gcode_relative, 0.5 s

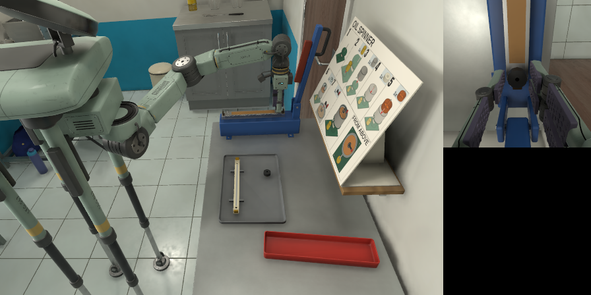R 776 263 122, 0 0 -100, 10 100 0, 33. Base. Camera 554 -779 778, -2 77 -63, 100 -4 -8

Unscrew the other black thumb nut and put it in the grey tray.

G91 G1 X0.0 Y-0.2 Z0.5 A-0.1 B-0.1 C-36.7 S20.7
